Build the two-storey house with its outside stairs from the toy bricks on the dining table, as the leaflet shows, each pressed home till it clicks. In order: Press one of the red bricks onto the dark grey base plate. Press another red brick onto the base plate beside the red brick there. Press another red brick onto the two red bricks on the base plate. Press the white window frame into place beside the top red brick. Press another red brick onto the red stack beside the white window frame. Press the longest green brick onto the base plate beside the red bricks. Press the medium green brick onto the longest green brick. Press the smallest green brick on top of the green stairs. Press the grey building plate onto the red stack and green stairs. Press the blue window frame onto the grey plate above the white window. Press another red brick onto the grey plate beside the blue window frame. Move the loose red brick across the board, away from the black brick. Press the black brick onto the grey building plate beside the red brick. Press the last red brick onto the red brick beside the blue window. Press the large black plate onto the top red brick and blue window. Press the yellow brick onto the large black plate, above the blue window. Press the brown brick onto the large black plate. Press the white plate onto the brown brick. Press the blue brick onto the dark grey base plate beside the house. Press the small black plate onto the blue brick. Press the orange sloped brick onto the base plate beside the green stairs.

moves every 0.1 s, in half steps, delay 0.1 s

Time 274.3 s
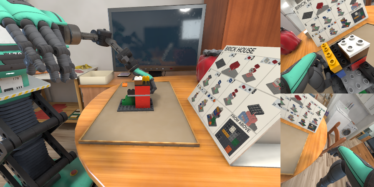C520 R454510318500600500592500460096t515488623i521606624m504607626r487607622l472604602e372484270 L504559414499598483400500503007t518469607i518438609m507456567r490458559l478459554e437489495

L500504498t499496498i501507497m500500498r500499498l501499498
L502510499i502508497
L500518500500500502500m500500498l500500499
L500524500r500500499
L500528500501500504500
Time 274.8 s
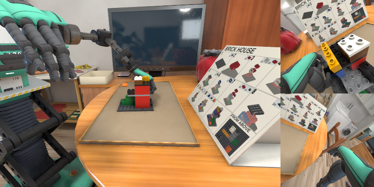C520 R454509319500600500592500460096t515488623i521606624m504607626r487607622l472604602e372484270 L503560414500598482400500502007t518469606i518438608m507455564r490457557l478458551e438490495

L500526498t500495498i501507497
hold
hold
hold
L500516498501500502500t500497499i500504499
L500508498502500500500t500500501i500501500
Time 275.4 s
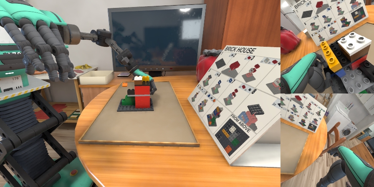C520 R453510319500600500592500460096t515488623i521606624m504607626r487607622l472604602e372484270 L503561414499598482400499502008t518470606i518438607m507455563r490457556l478458551e438490494

L500500498t500501500i500499500
L500492498t500502500i500498500
L500492498500500500500t500503501i500497500
Lt500504501i500497500
Lt499505500i499494500m500501505r500501504l500500502
